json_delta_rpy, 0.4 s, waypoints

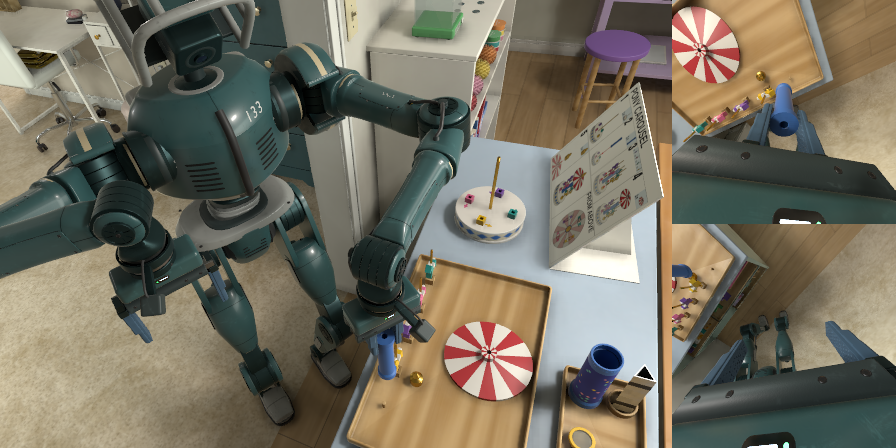R 365 -201 373, 0 0 -100, 0 -100 0, 110. L 510 54 232, 1 0 -100, -11 -99 0, 33. Base. Camera 850 -165 940, -63 30 -72, 53 84 -11

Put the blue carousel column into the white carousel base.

{"right": {"position": {"x": -0.1, "y": 0.5, "z": 0.2}}, "left": {"position": {"x": -57.9, "y": 131.0, "z": 36.7}, "rotation": {"roll": -0.2, "pitch": 0.7, "yaw": 15.8}, "grip": 0.00}, "base": {"forward": -0.3, "left": 0.0, "turn_left": 0.0}}
